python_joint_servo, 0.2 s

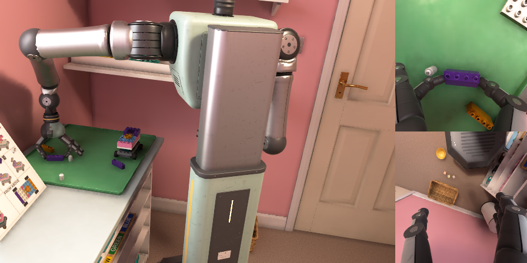R joints -13 3 -15 128 -1 -115 -74, 348 -157 92, 0 0 -100, 0 100 0, 126, tips 0 -75 145, 23 74 147, 0 74 147, -23 74 147. L joints 78 67 -118 79 -60 6 5, 394 529 20, -17 -3 -98, 13 99 -6, 58, tips 0 39 138, 23 -101 130, 0 -37 139, -23 -101 130. Torso joints 755. Base. Camera -959 452 716, 85 -34 -39, -33 -94 9
right.servo_j([-0.235, 0.053, -0.255, 2.240, -0.019, -1.999, -1.293])
right.gripper.move(0.126)
right.move_thumb(0.000, -0.075, 0.145)
right.move_index(0.023, 0.074, 0.147)
right.move_middle(0.000, 0.074, 0.147)
right.move_ring(-0.023, 0.074, 0.147)
left.servo_j([1.366, 1.176, -2.058, 1.387, -1.050, 0.108, 0.093])
left.gripper.move(0.058)
left.move_thumb(0.000, 0.039, 0.138)
left.move_index(0.023, -0.101, 0.130)
left.move_middle(0.000, -0.037, 0.139)
left.move_ring(-0.023, -0.101, 0.130)
torso.move(0.755)
base.move(0.000, 0.000, 0.000)

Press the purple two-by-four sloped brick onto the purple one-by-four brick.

left.servo_j([1.370, 1.181, -2.057, 1.394, -1.055, 0.105, 0.094])
left.gripper.move(0.043)
left.move_thumb(0.000, 0.015, 0.133)
left.move_index(0.023, -0.095, 0.136)
left.move_middle(0.000, -0.002, 0.126)
left.move_ring(-0.023, -0.095, 0.135)
